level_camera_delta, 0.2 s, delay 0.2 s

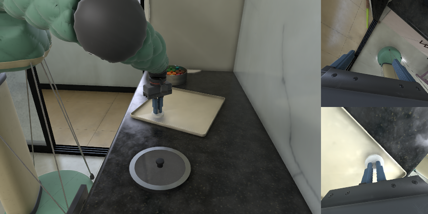R -10 473 849, 0 100 0, -86 0 -51, 11. L -308 273 1487, 0 100 0, 24 0 -97, 110. Base. Camera 515, 0 47 88, 100 0 0

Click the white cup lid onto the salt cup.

R505459576500500500495 L500500500500500500500 B500500500
